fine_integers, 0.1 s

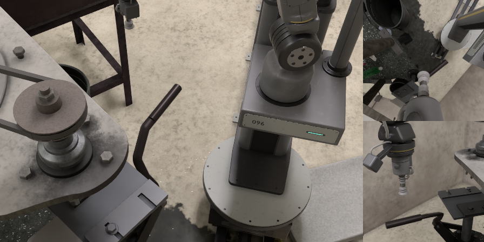R 199 -410 1093, 0 -2 -100, -59 81 -1, 40. Camera 1042 -88 1837, -61 -13 -78, -23 97 1
19861,-41016,109328,9682,-29803,227,4000

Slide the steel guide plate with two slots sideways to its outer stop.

20422,-40778,109028,9855,-29902,662,4000
